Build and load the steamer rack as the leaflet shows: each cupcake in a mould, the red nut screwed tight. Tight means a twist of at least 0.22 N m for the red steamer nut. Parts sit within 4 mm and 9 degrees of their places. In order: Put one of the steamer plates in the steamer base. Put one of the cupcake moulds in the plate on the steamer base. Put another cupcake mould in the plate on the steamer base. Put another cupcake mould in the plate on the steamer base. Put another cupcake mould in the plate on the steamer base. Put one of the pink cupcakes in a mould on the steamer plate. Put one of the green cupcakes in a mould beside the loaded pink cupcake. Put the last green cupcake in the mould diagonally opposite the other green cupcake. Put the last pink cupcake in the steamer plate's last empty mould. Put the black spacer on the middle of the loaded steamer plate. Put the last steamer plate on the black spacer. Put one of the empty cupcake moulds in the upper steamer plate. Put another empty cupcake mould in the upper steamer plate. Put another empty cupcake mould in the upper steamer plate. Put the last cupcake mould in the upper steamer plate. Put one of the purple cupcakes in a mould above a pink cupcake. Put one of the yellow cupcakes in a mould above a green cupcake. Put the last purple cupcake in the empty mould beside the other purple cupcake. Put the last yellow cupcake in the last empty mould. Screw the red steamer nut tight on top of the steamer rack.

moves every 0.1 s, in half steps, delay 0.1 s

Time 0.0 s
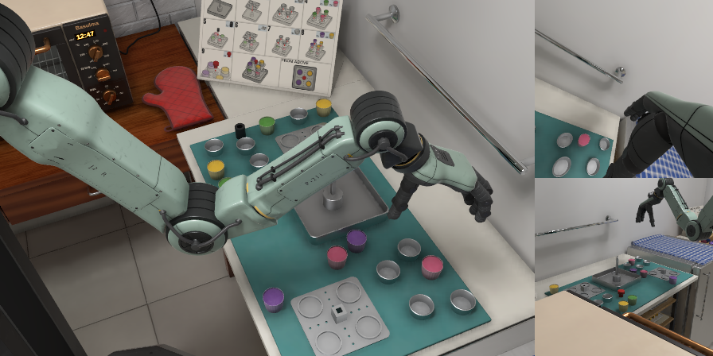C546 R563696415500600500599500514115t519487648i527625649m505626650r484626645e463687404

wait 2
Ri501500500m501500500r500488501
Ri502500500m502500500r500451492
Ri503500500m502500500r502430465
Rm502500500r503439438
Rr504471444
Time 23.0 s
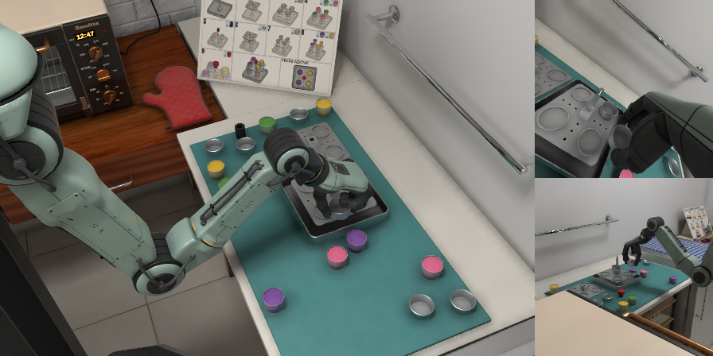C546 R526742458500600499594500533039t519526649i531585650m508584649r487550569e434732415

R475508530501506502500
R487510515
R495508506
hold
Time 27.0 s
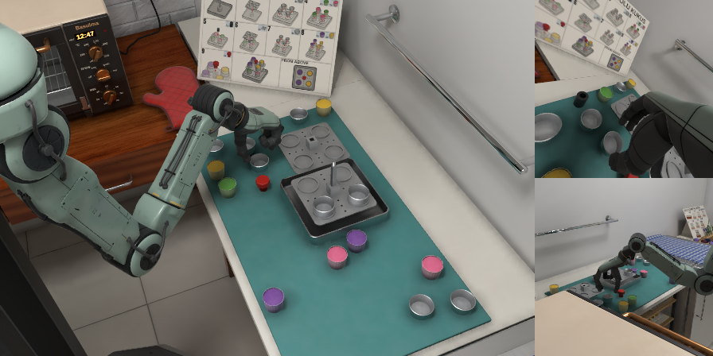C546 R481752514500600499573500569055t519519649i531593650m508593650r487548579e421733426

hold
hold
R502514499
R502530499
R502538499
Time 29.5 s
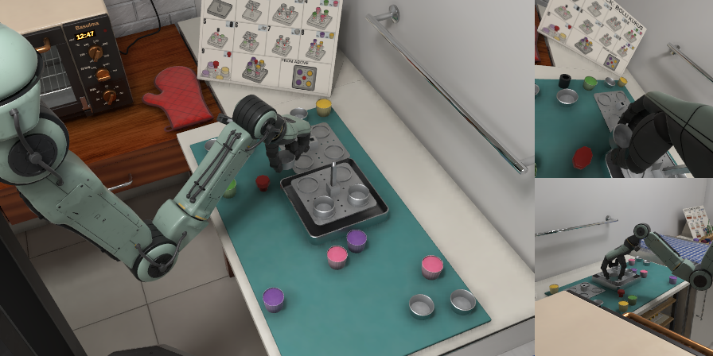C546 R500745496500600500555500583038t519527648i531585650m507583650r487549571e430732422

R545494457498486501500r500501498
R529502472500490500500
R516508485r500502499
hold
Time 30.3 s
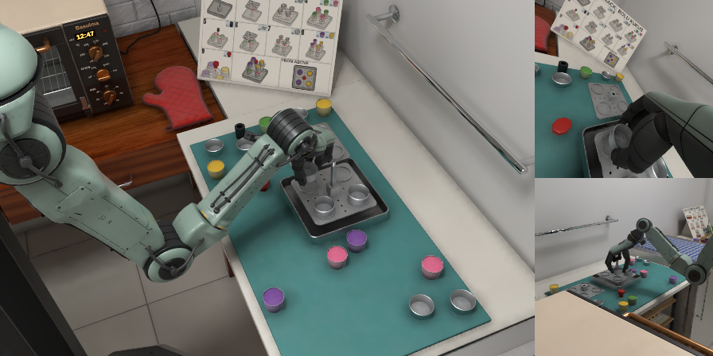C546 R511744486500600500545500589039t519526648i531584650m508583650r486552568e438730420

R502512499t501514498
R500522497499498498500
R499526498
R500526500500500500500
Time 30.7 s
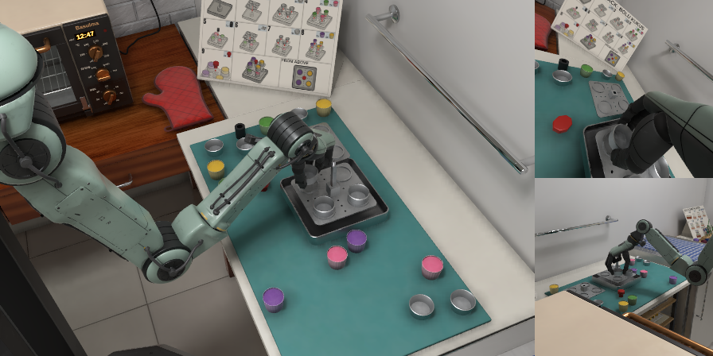C546 R512747485500600500545500590039t519526649i531584650m508583649r486551567e437731420

R500520500
R500514500t501511498i499495499m500496499
R500508500t500504500i500498500m500499500
R500504500t500499500i500501500m500501500
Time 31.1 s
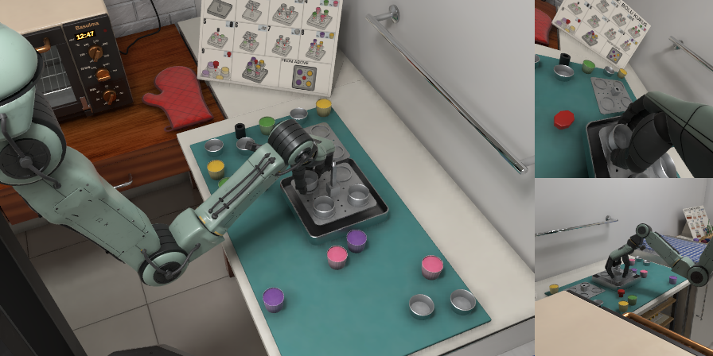C546 R512751486500600500545500590039t519526649i531584650m508583649r486551567e435731419

hold
Ri500501500
R500500500t500499500i500501500m500502501
R500496500t500497500i500503500m500504501
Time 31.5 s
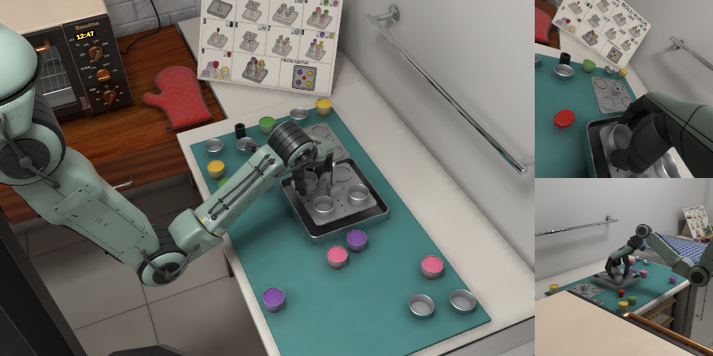C546 R512751486500600500545500590042t519524649i531586650m508584649r486551567e435731419

R500488500t500494500i500506500m500510501r500499503
R497478502t500493500i499508500m500511500r500499506
R485474517500504500500t500496500m500507500r501499506
R470474533500508500500t501502500i499500500m500499500r501499507
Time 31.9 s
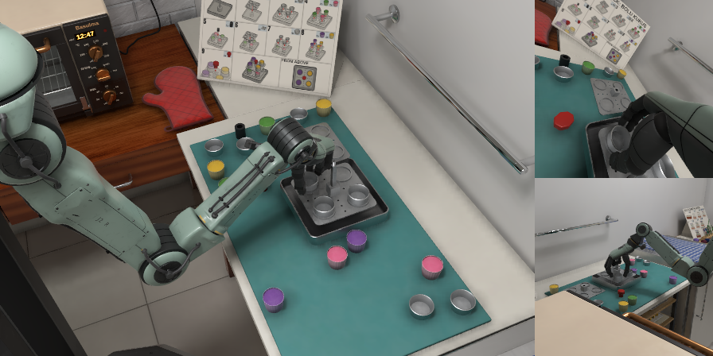C546 R511749486500600500545500590054t519519649i531591650m508593650r486551570e436731419

R452484552500512500500t501502500i500499500m500498500r500499506
R439496568500516500500m500498500r500498505
R432504576500518500500r500499503
R432504576500518500500
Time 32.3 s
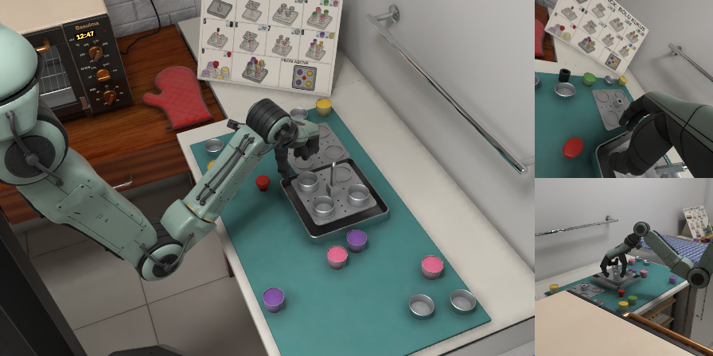C546 R501745497500600499553500585054t520519649i531593650m508593650r486549578e432731423

R432506576500516500500
R432508576501516502500
R432510576503518500500
R434512572502516499500
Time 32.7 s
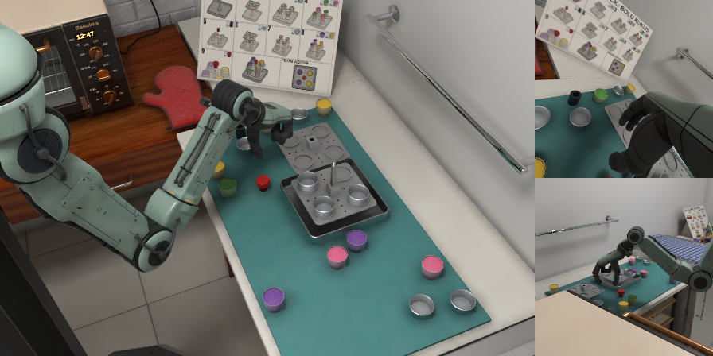C546 R486747514500600499564501577055t520519649i531593650m508593650r487548580e426732429

R444514561500514500500
R457516549500512500500
R473516531
R485516517503502500500
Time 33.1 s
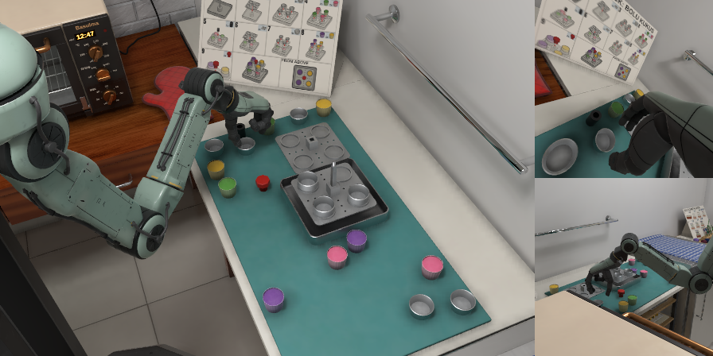C546 R473750529500600499573501569055t520519649i531593650m508593650r487548580e421730435

R494510505
R497502500500500500500
hold
hold
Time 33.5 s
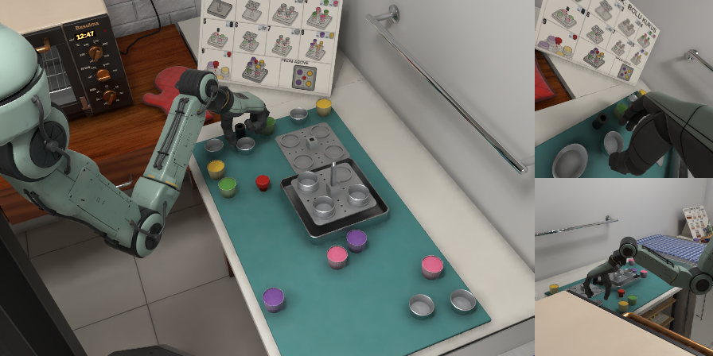C546 R472752530500600499573500568055t520519649i531593650m508593650r487548580e420730435

R502514499
R502530499
R500538500
R500538500
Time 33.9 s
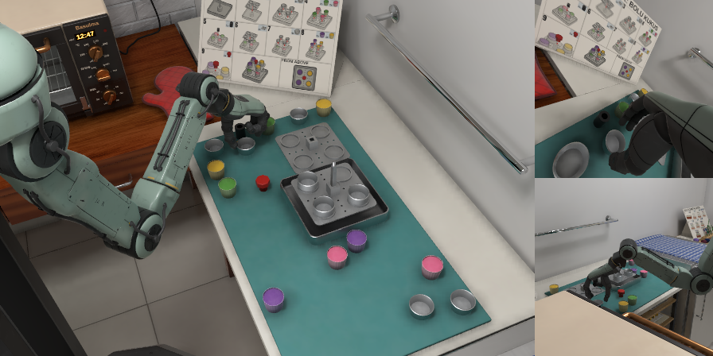C546 R472755530500600499573500568055t520519649i531593650m508593650r487548580e420731434

R499530498
R500516500t500502500i500498500m500498500
R500506500t500505500i500495500m500495500
Ri500495500m500495500
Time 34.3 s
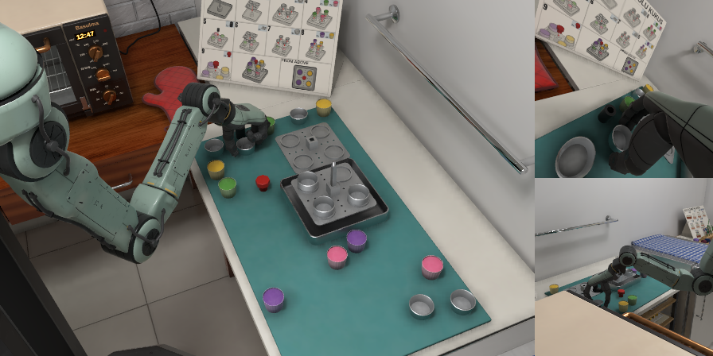C546 R472762530500600499573500568054t520520649i531592650m508592650r487548580e419732432

R500500500t500505500i500495500m500495500
Rt500504500i500495500m500495500
Rt500504500i500495500m500495500
Rt500501500i500499500m500499500
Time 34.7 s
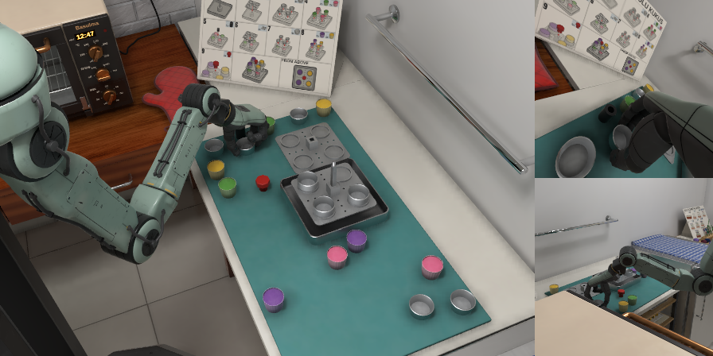C546 R472762530500600500573500568043t520525649i531586650m508587650r487548580e419732432

R500490500t500508498i500497499m500497498r500500499
R503478498t501516496i499494498m500494497r500500496
R521470488500502500500t501521495i499491498m499491497
R540466477t501519496r500500496
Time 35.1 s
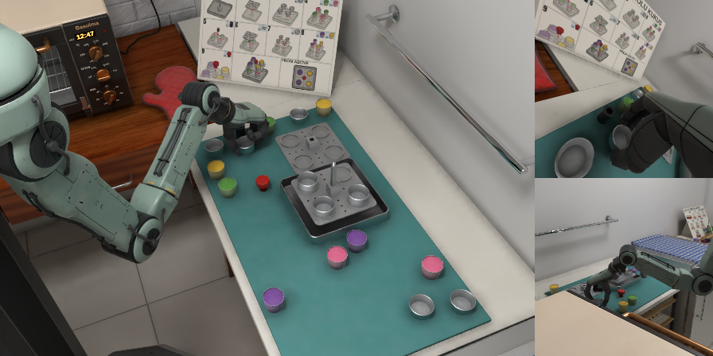C546 R472760530500600500573500568041t520526649i531585650m508586649r487549578e419731433

R560468463i499491498m499490497r500500497
R576472454500502500500t502518496r500500497
R583474451500504500500r500501497
R584476452500504500500m500491498r500501497
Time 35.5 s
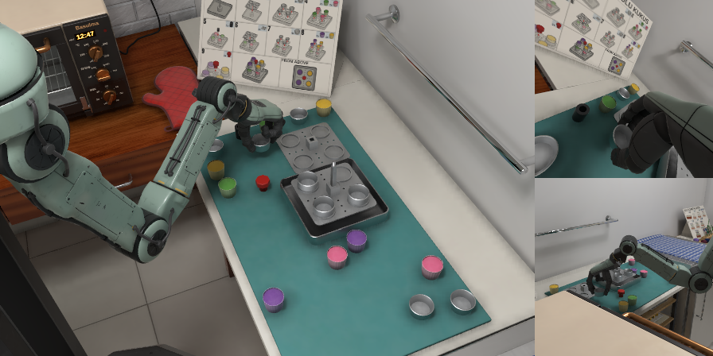C546 R485753522500600500574500567039t519527648i531585650m508585649r487549574e424731432

R584476452
R585478449500502500500r500501497
R585478449500504500500
R586476451499504498500
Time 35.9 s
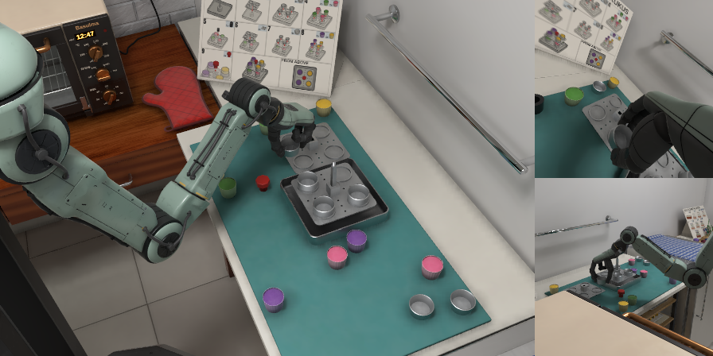C546 R506747510499600500576500565039t520527648i531585650m508585650r487550570e435728431

R585480449499504498500i499491498r500501498
R582482452
R571488458499502498500
R557496466499502498500
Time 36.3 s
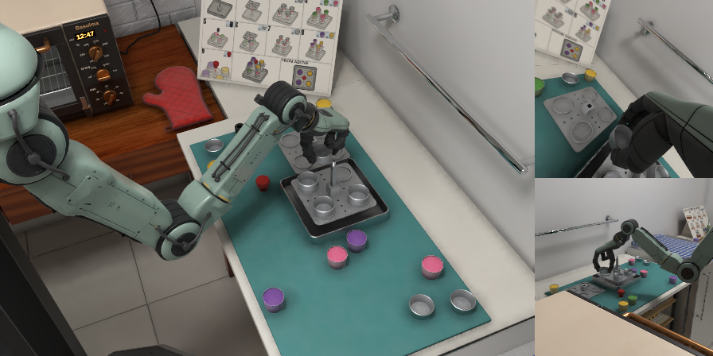C546 R523743500500600500577500564039t520527648i531585650m508585650r487551568e442726431

R537504479500502500500
R520508487
R508506494
R502502499
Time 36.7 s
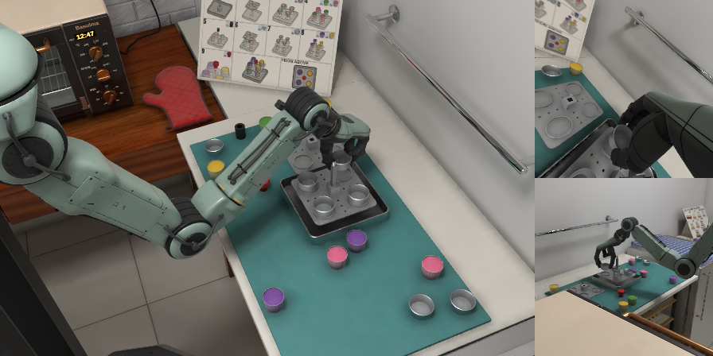C546 R532744494499600500578501563039t520527648i531585650m508585650r487551567e447724429

hold
hold
R499510498
R499522498
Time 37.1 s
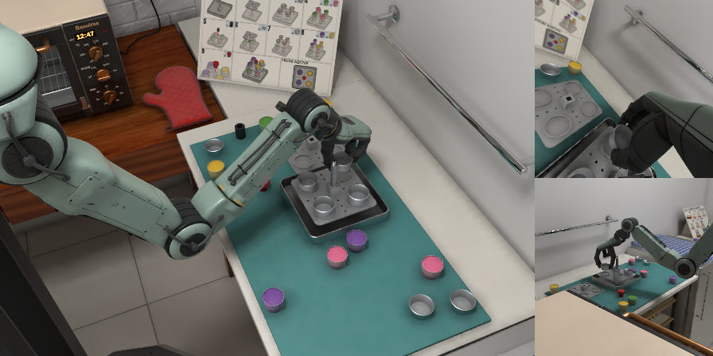C546 R532745494500600500578500563039t520527648i531585650m508585650r487551567e447724429

R497528500
R498526501
R500520500
R500512500t501514498i499493499m500493498
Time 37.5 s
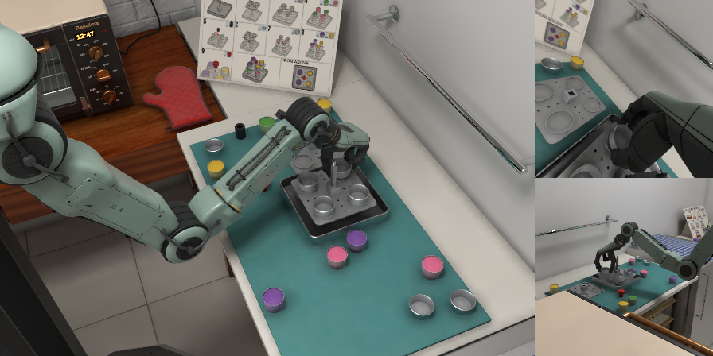C546 R532750494500600500578501563039t520527648i531585650m508585650r487551567e445725428

R500508500t500505499i500498499m500498499
Rt500499500i500501500m500501500
hold
Ri500501500m500501500
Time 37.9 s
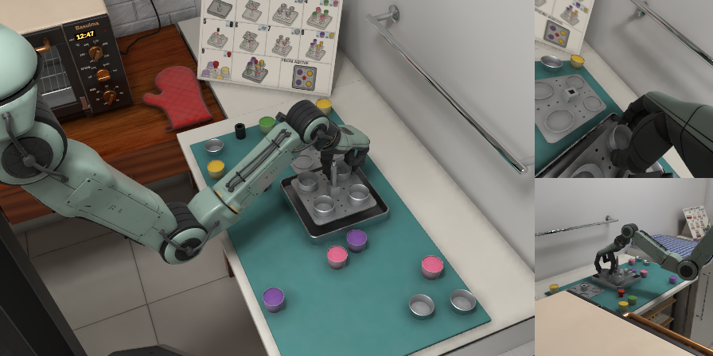C546 R532751494500600500578500563042t519525649i531586650m508586650r487551567e445726428

Rt500499500i500501500m500501500
R500494500t500497500i500503500m500503500
R500484500t500493500i500507500m500508500r500499504
R500472500t500498500i500502500m500502500r500498506
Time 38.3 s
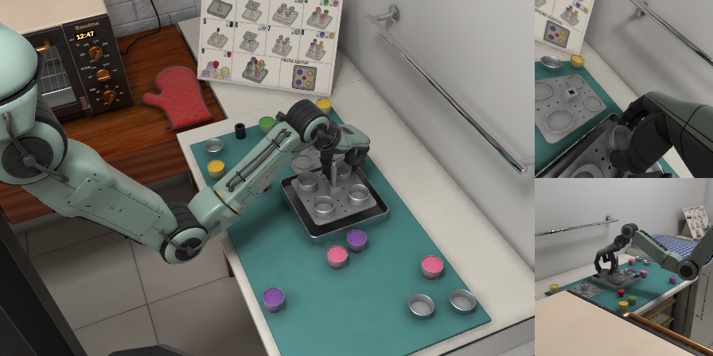C546 R532750494500600500578500563049t519522649i531589650m508590650r487551568e445725428

R500452500t500499500i500502500m500501500r500497507
R502430499r500499507
R501412494500502500500r500499506
R499404488500506500500r500500504
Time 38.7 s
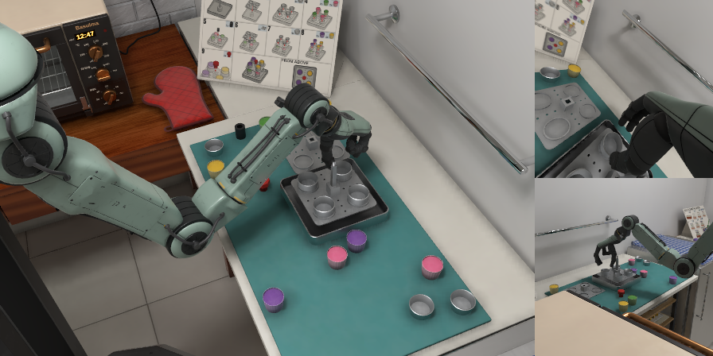C546 R532735494500600500578500562051t519521649i531591650m508591650r487548577e449723431

R495416468500516500500r500500502
R494436444498526501500r500500501
R493474429500532503500r500500501
R492506425498536501500
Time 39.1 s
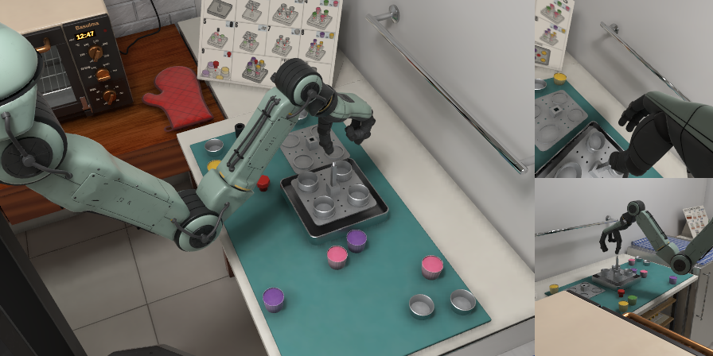C546 R531721485501600501586499550051t519521649i531591650m508591650r487548579e452721432

R492528425498538501500
R492538425498536501500
R493544422498536501500
R493544422498536501500
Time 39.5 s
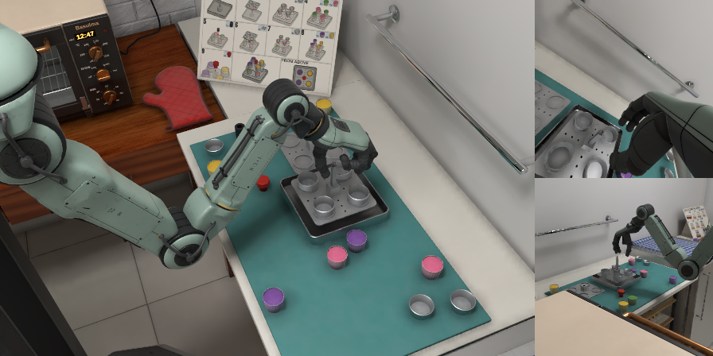C546 R529728468500600501597500524051t519521649i531591650m508591650r487548580e445726425

R492542425497536500500
R494544424497538500500
R492544425500536500500
R492546428500534500500
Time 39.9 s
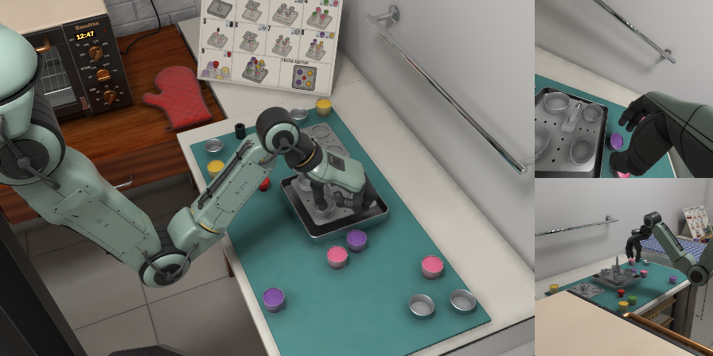C546 R527737451500600501600500496051t519521649i531591650m508591650r487548580e436731418

R494544434497532500500
R494540446497526500500
R496534465498518501500
R498526481498510501500
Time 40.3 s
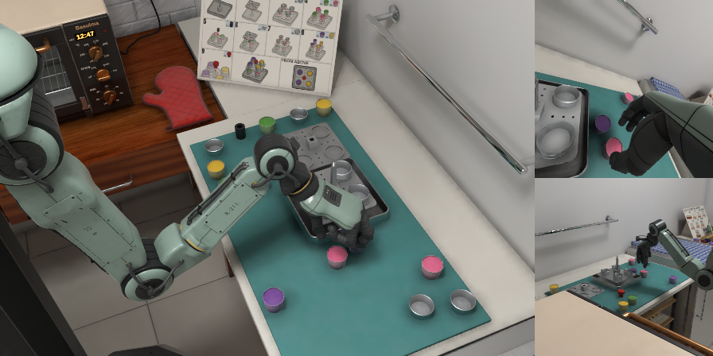C546 R525747437500600500596500473051t519521649i531591650m508591650r487548580e428734412

R499514493
R499504498499500498500
hold
hold
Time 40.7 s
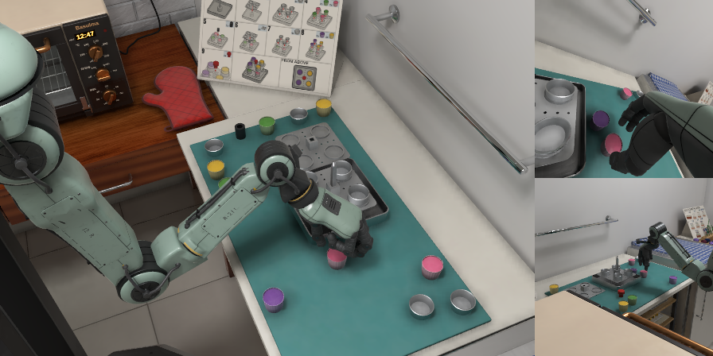C546 R525749436500600500596500472051t519521649i531591650m508591650r487548580e426734411

R500512500
R500526500
R499534498
R500534500
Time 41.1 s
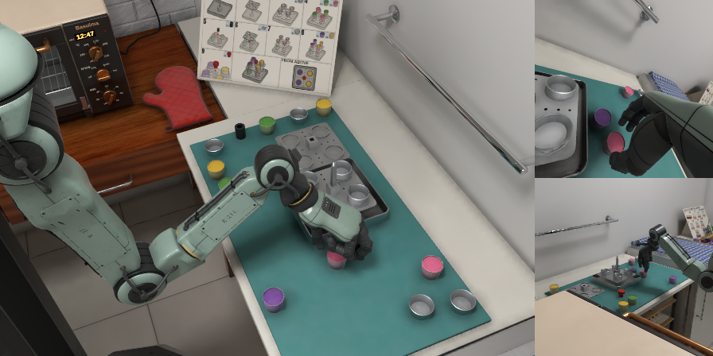C546 R525754436500600500596500472051t519521649i531591650m508591650r487548580e424735410

R500526500
R500516500
R500508500
hold
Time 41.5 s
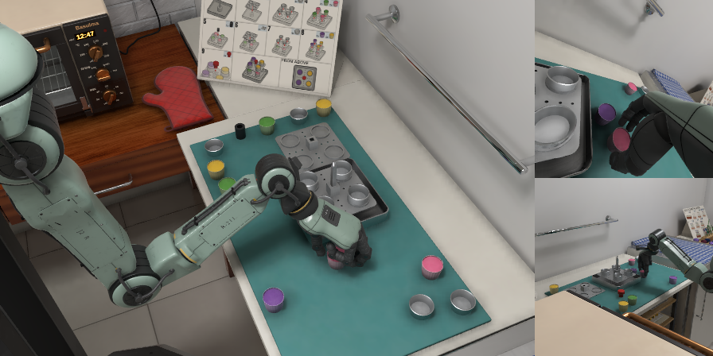C546 R525758436500600500596500472051t519521649i531591650m508591650r487548580e423735410

hold
Rt500502500i499499500m500498500
Rt500505500i499495500m500495500
Rt500508500i500492500m500492500
Rt500511500i500490500m500490500
Rt500511500i500489500m500489500
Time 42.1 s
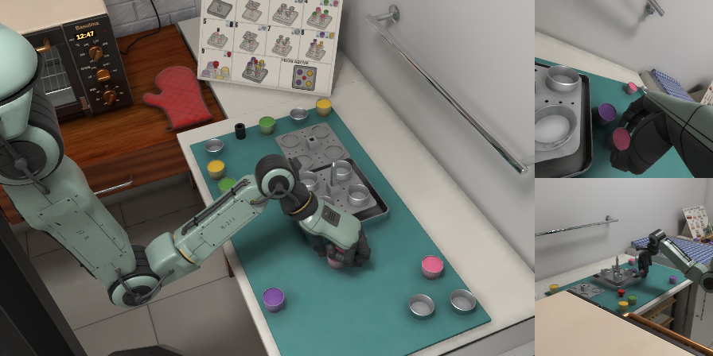C546 R525758436500600500596500472043t519525649i530587650m508586650r487548580e423735410

Rt500499500i500498500m501500500
Rt500503499m500499499r500500499
Rt501508498i499500499m500498498r500500496
R500498500t501509498i499499499
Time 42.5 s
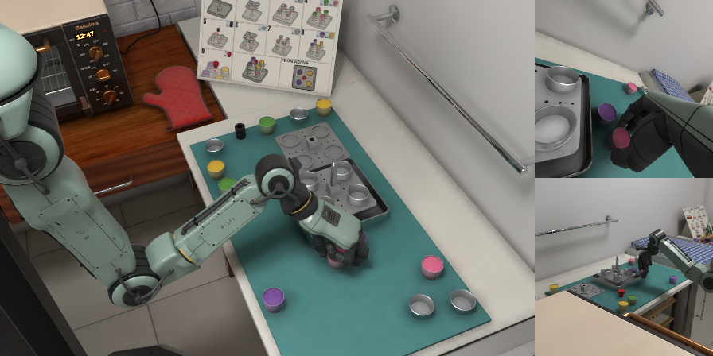C546 R525758436500600500596500472037t519527649i531583650m508583650r487548579e423735410

R500488500t501510498i499495499m500495498r500500496
R500476500r500500497
R499456506500498500500t500508499r500500497
R497440512500494500500m500495499r500501497
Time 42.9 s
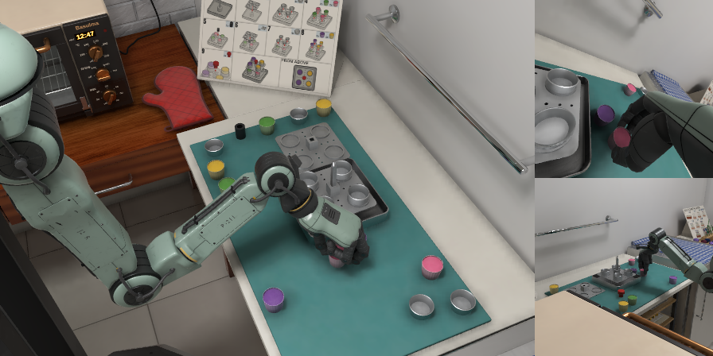C546 R525756436500600500596500472034t520530648i530582650m508582649r487548575e423735410

R495432532500484500500r500501497
R489434551500472503500
R488450563500466503500r500501497
R487470565500466500500
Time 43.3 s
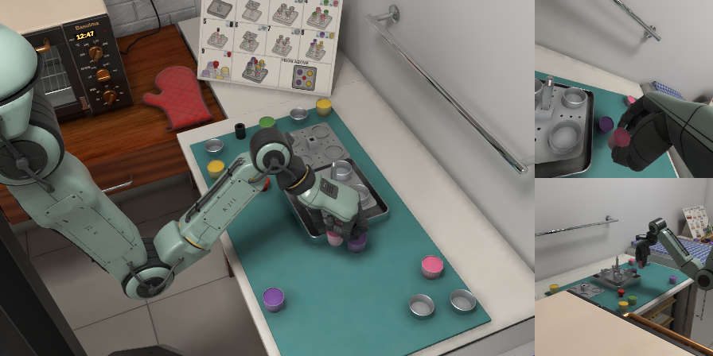C546 R524740445500600500599500487032t520530649i530581650m508581650r487549571e431733415

R487482565500466500500t501508498i500496499m500496499r500501498
R486488564501466502500t501508498i500495499m500496499r500501498
R490496556501470502500
R492502545503476500500
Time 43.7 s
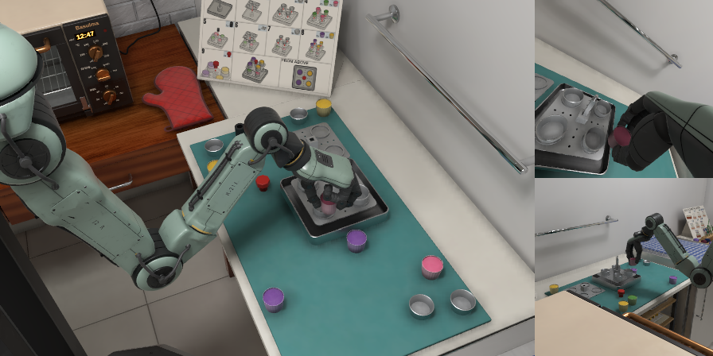C546 R521736459500600499599500513029t520532648i531581650m508579649r487551568e433732418

R493508531503484500500
R495512516500490500500
R498510507
hold
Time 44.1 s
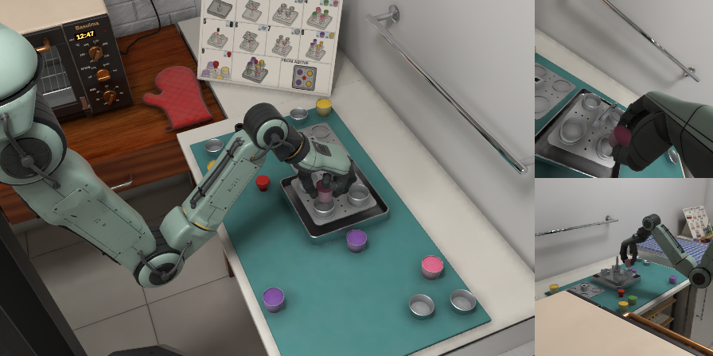C546 R520738465500600499597500524029t520532648i531581650m508579649r487551567e433732419

R500500500503500500500
hold
hold
R500510500
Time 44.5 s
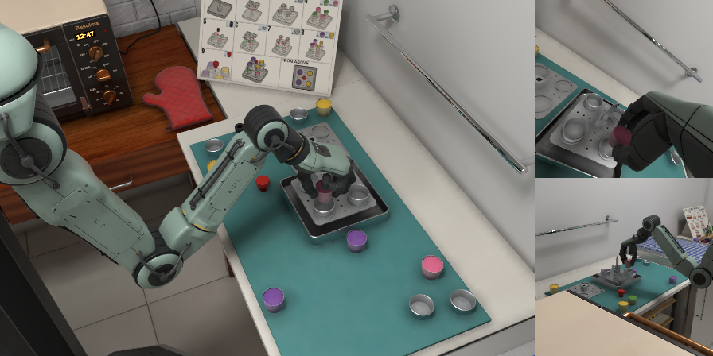C546 R520739466500600500597500525028t520532648i531581650m508579649r487551567e432732418

R500522500
R500528500
R500528500
R499522498
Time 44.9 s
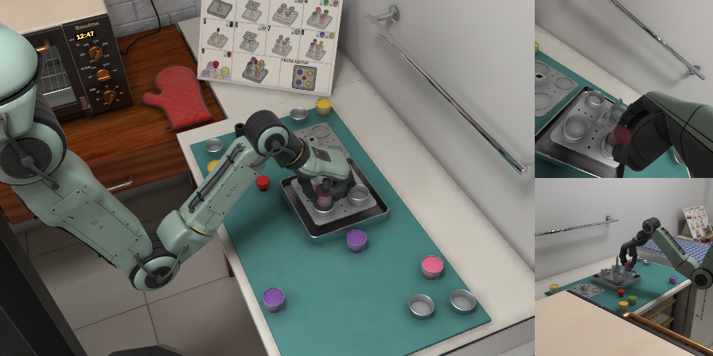C546 R520743466500600500597500525028t520532648i531581650m508579649r487551567e430733417

R499514498t500505499r500501500
R500508500t500502500i500499500m500499500r500501500
Rt500499500i500501500m500501500r500499500
R500502500r500499500
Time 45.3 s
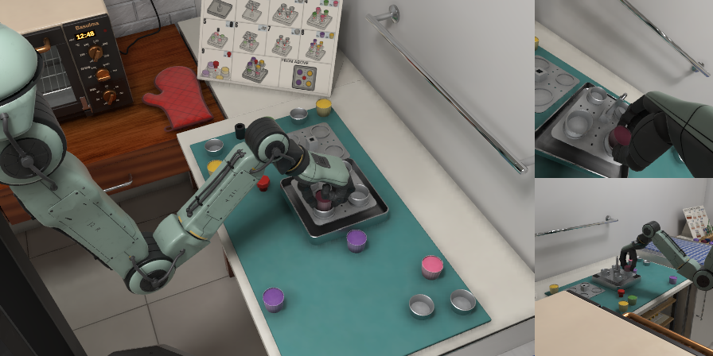C546 R520746465500600500597500525029t520532648i531581650m508579649r487552567e428733416

R500500500t500499500i500501500m500502500
R500498500i500501500
R500494500t500497500i500503500m500504500
R500486500t500492500i500508500m500508500r500499504
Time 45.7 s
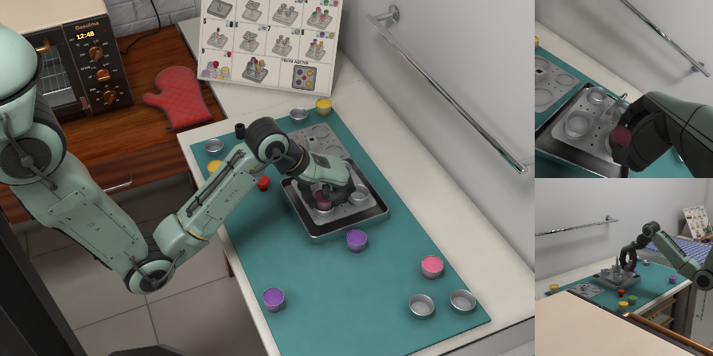C546 R520746465500600500597500524033t519530648i531583650m508581649r487551567e429733416

R500474500t500489500i500510500m500511500r500499506
R494458499m500509500r500497508
R484446499500498500500t500500501i500499500m500501500r500499507
R454454500498492501500t500501500i500499500m500500501r500499506
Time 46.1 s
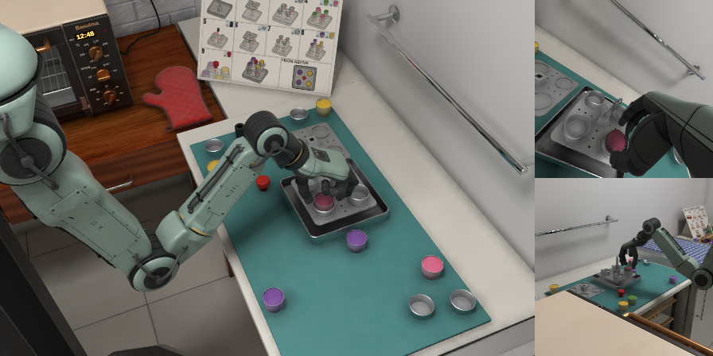C546 R519739465500600500597500525053t519520648i531593650m508592649r487548574e431732418

R423474502498486501500t500501500
R405498511500482500500r500500502
R402516523500480500500
R406524535500480503500
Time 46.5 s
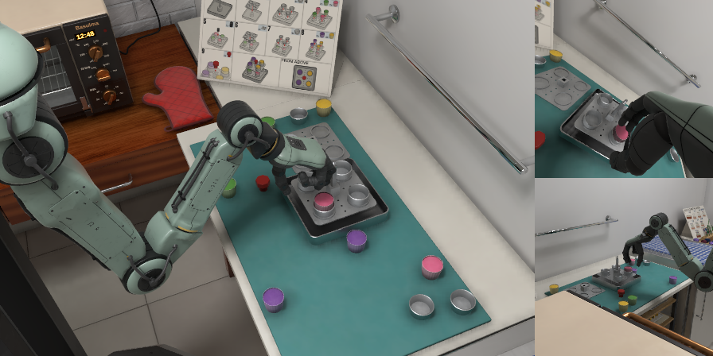C546 R504734467501600500594499533051t519521648i531591650m508591650r487548579e424734415

R410526544500482503500
R414524552500482503500
R415524556501480502500
R417526557501482502500
